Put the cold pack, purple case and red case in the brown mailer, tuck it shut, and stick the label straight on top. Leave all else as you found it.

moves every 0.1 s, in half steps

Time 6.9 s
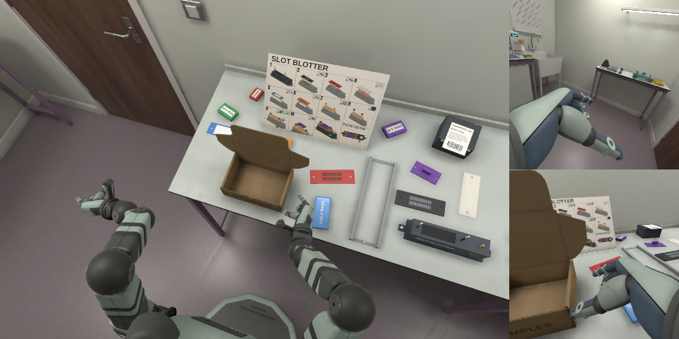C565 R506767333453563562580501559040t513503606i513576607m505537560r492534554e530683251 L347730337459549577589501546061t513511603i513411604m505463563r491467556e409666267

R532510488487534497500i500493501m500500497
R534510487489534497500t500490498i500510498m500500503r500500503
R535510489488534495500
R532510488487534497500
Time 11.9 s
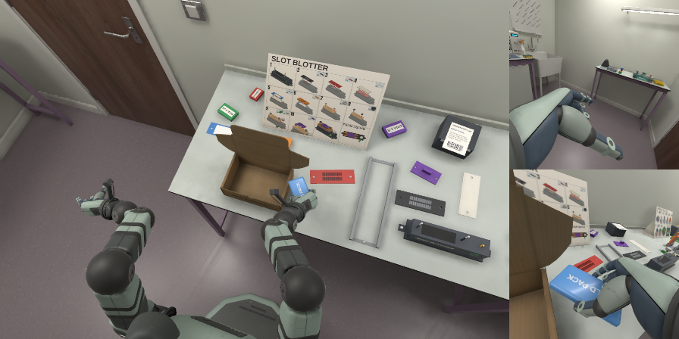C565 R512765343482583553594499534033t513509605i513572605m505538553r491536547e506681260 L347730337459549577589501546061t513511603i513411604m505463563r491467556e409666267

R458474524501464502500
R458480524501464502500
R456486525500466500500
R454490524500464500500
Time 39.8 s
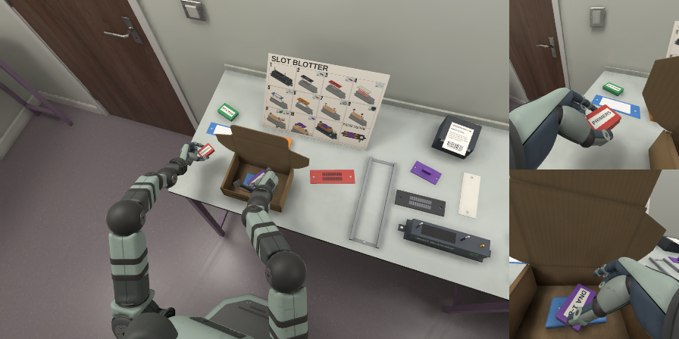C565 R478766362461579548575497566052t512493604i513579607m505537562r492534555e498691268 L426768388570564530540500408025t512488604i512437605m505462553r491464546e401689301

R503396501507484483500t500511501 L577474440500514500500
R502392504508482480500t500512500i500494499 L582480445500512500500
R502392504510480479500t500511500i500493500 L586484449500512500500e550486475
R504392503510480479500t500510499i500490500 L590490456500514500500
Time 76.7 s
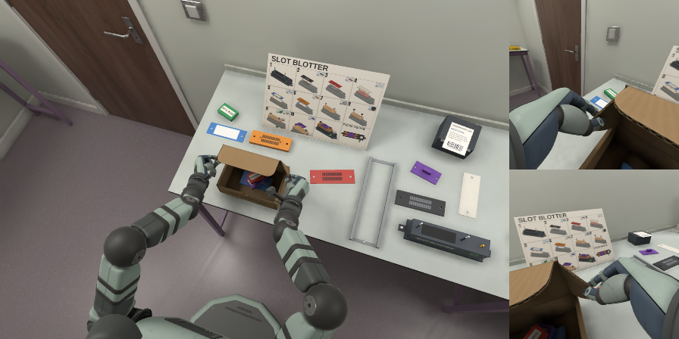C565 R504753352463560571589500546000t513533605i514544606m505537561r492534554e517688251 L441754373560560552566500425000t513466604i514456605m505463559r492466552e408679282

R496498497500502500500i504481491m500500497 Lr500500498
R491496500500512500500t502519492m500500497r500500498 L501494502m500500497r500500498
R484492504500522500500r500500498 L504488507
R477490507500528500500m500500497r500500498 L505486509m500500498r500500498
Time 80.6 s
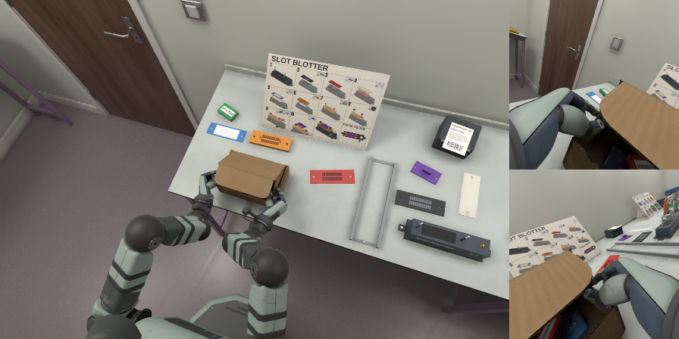C565 R490766347487534593599500514001t512531604i513550606m505538553r491536547e488700273 L442767365571534562566500425000t512469604i515454606m505462553r492463547e412692293

Rt500491500i499509498m500499503r500499504 Lm500500501
Rt500494500m500499506r500499504 Lt502493498i500509497
Ri499505498m500500504r500499505 Lr500500501
Rm500500502r500499504 Lm500501501
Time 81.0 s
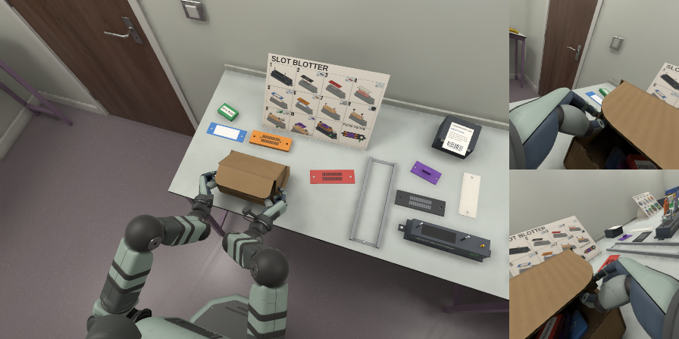C565 R490766347487534593599500514012t512523604i512559604m505537558r491535551e488700273 L442767365571534562566500425000t513468604i513454606m505462554r492464548e412692293

Ri500499500m500499503r500499504 Lr500500501
Ri500497501m500499503
Ri500496502m500499503 Lm500500501
Rm500500502
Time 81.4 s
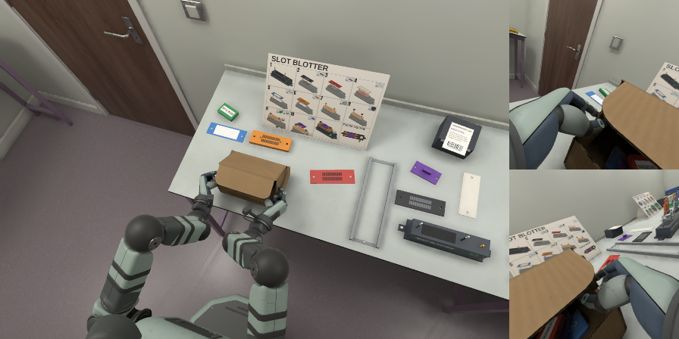C565 R490766347487534593599500514011t512523604i512558605m505536561r491534555e488700273 L442767365571534562566500425000t513468604i513454606m505463555r492464548e412692293

Ri501496501
Ri501496500m500501501
R498500496m500501501
R496500488i500497499
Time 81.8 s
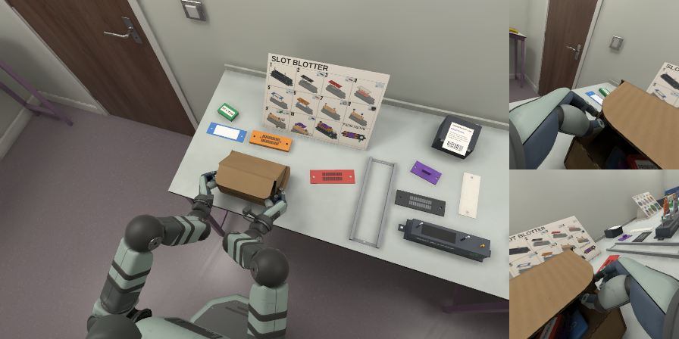C565 R490766347487534593599500514010t512523604i513556606m505536562r491534555e488700273 L442767365571534562566500425000t513468604i513454606m505463555r492464549e412692293

R495498478i500497499e487492497
R494496467e472484494
R495496460t500499500i500499499e464480491
R500488455498496496500t500495500i500504500e468472485 Lt500495499r500501501
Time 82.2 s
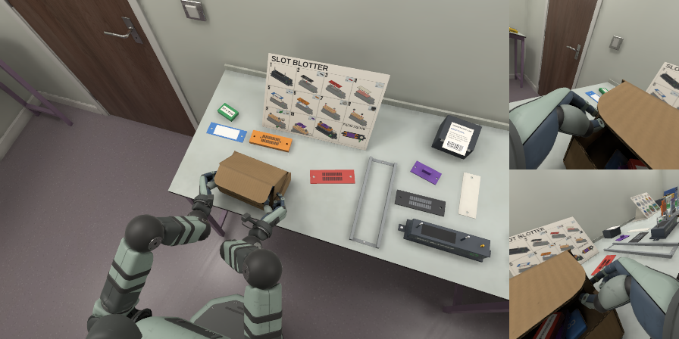C565 R489766341487534593599500514010t512523604i513554605m505537562r491534555e483697271 L442767365571534562566500425000t513468604i514454606m505463555r492464549e412691293

R505478453495492491500t500492500i500509500e474460475
R497464463491488482500t501489500i500512500e490454467
R485454476485482476500t501488500i500513500e505448457
R478448480485480474500t501488500i500513500e517444449
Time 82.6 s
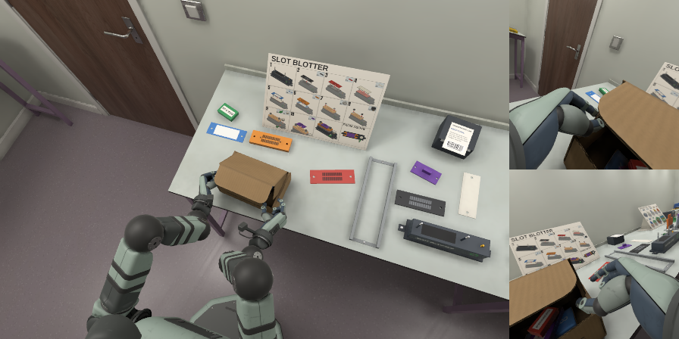C565 R488759333483543589596489524026t513513605i513566605m505537562r491534555e479686264 L442767365571534562566500425000t513468605i514454606m505463555r492465549e412691293

R475446481485478474500t500490500i500510500e526448446
R475448481485478474500e543456447
R475448481485478474500
R477450485486478473500
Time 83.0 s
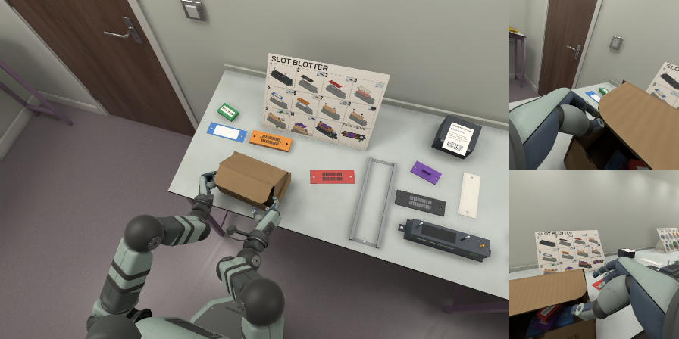C565 R482748329479557580588475541040t513503605i513575605m505537562r491534555e486675251 L442767365571534562566500424000t513468605i514454606m505463555r492465549e412691293

R475452490486478473500
R474462498485478474500
R475470508485478474500
R477480521485478474500
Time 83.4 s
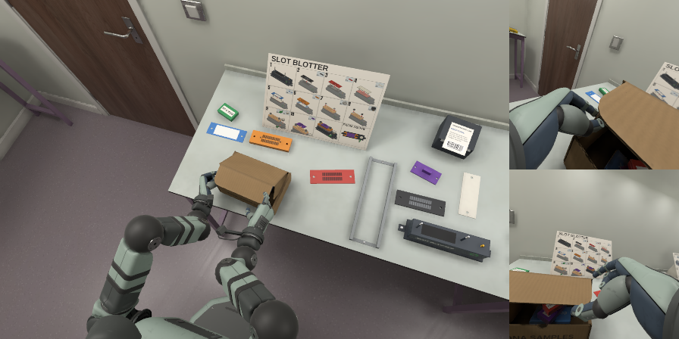C565 R477740329479569569573464558041t513503605i513575605m505537562r491534555e492670242 L442767365571534562566500425000t513468605i514454606m505463555r492465549e412692293

R477488530484478472500
R477498539485478471500
R476504546486478473500
R476506550485478474500
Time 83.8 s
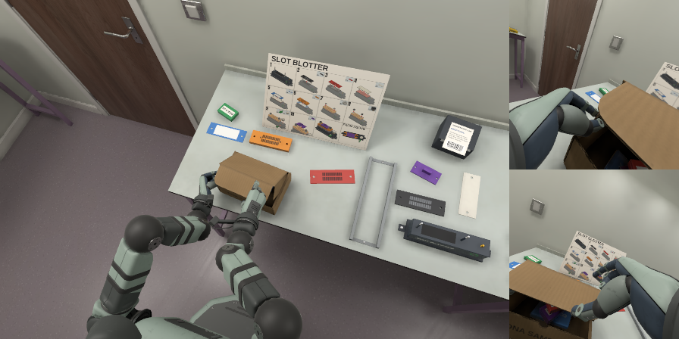C565 R472740337484580557555459573041t513503605i513575605m505537562r491534555e493672244 L442767365571534562566500425000t513468605i514454606m505463555r492465549e412691293

R477508552485478474500
R479510551486478473500
R481510546488482477500
R487518531493488486500
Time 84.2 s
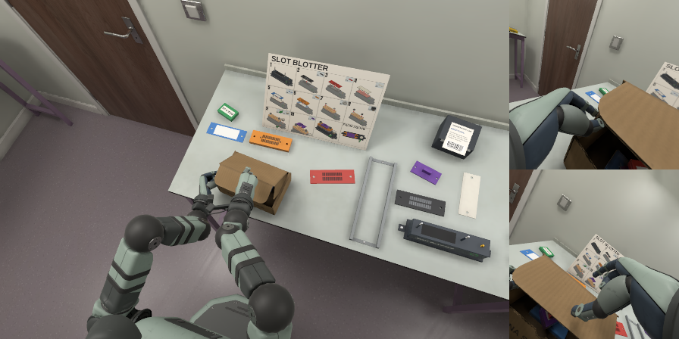C565 R467742348493589546534459585041t513503605i513575605m505537562r491534555e489676251 L442767365571534562566500425000t513468605i514455606m505463555r492465549e412691293

R497526517 Lt500496499i501506498
R501518506499498498500 Lt500498500i500502500
Lt500501500i500499500
hold
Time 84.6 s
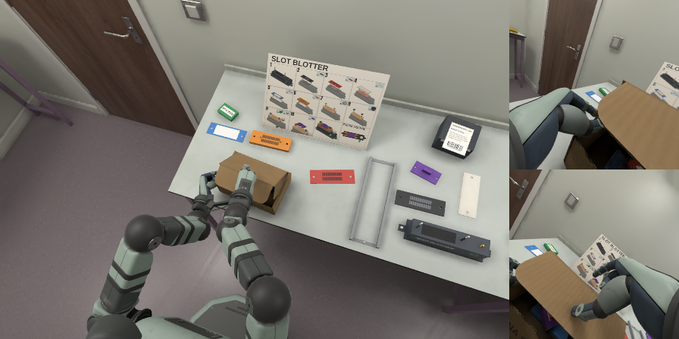C565 R467746351494590544531460586041t513503605i513575605m505537562r491534555e488678254 L442767365571535561566500424000t513469605i513454606m505463555r492465549e412691293

Lt500501500i500499500
Lt500501500
Lt500503500i499497500
Lt500506500i499492499m500500502r500500502
Rt500501500 Lt500508500i499490499m500499503r500501504
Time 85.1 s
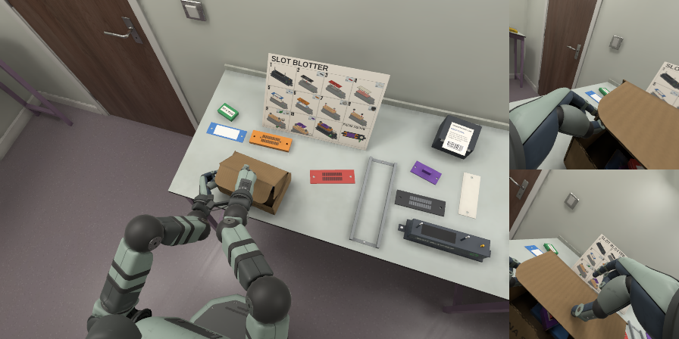C565 R467746351494590544531460586041t513503605i513575605m505537562r491534555e488678254 L442767365571535561565500424001t513471605i513452606m505463556r492465549e412691293

Lt500505499i499493499m500499503r500501504
Lt500503500i500497500m500499503r500501504
hold
hold
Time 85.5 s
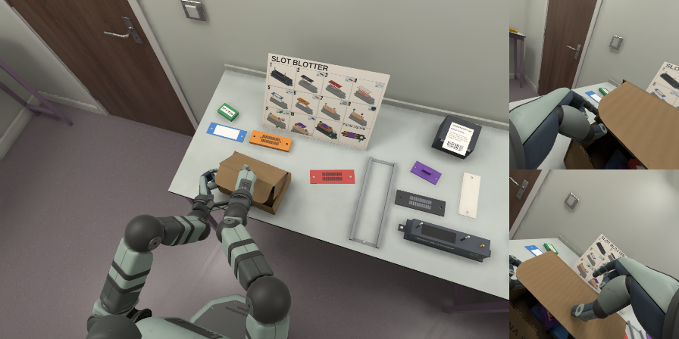C565 R467746351494590544531460586040t513503604i513575605m505537562r491534555e488678254 L442767365571534561565500424012t513477605i513444605m506462559r492467555e412691293

L495498489m500500501
L488498481
L484498472
L478498466t500501500i500499500m500501501
